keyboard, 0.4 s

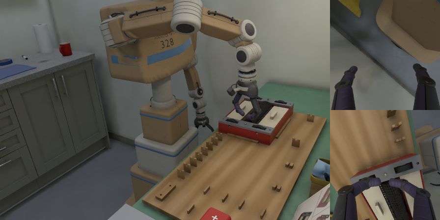R 250 493 909, 0 100 0, -50 0 87, 16, tips 0 -17 130, 0 16 131. L 158 946 1528, 7 100 -5, -99 6 -12, 126, tips 0 75 146, 0 -74 147. Base. Camera 1409, -4 43 90, 100 9 0

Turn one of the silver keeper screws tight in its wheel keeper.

R> a1 q45
